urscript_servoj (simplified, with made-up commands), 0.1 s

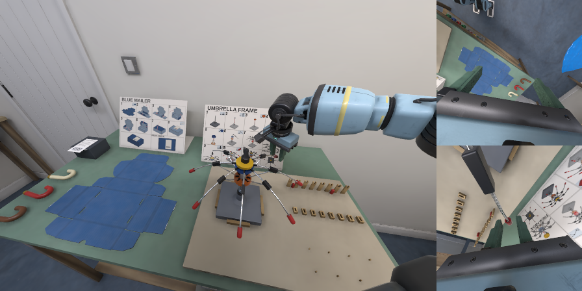R joints 134 45 -116 89 -88 83 -71, 571 -339 988, 9 -20 -98, 92 39 0, 29. L joints 17 123 36 87 124 -115 17, 371 466 1292, 0 0 -100, 0 100 0, 110. Torso joints 430. Base. Head -12 36. Camera 187 -18 1356, 79 -17 -59, -21 -98 0
right: servoj([2.3465, 0.7815, -2.0260, 1.5545, -1.5285, 1.4482, -1.2457])
right: rq_move(187)
left: servoj([0.2924, 2.1392, 0.6347, 1.5108, 2.1702, -2.0106, 0.3031])
left: rq_move(0)
set_torso([0.430])
set_base([0.000, 0.000, 0.0000])
set_head([-0.2125, 0.6256])

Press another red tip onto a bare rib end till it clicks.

right: servoj([2.3472, 0.7803, -2.0254, 1.5523, -1.5282, 1.4490, -1.2471])
